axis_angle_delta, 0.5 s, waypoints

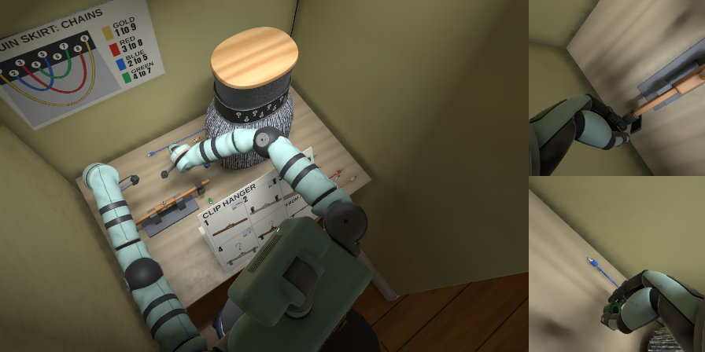R 688 -131 763, 1 1 -100, 95 -33 0, 18, tips 13 23 104, 18 52 105, 3 55 105. L 595 144 847, -72 18 -68, -70 -17 70, 2, tips 13 -32 105, 18 -46 105, 4 -47 105. Base. Camera 140 122 1890, 22 -35 -91, -72 -68 9

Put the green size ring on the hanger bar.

right position: -5.6 7.6 4.9; rotation: -0.34 -0.41 0.85 14.4; gripper: 0.2; thumb: 0.0 0.8 -0.2; index: -0.1 -0.5 -0.1; middle: 0.0 -0.4 -0.1
left position: -0.1 0.0 0.1; gripper: 0.2; thumb: 0.0 0.0 0.0; index: 0.0 0.0 0.0; middle: 0.0 0.0 0.0
base: 0.0 0.0 0.0
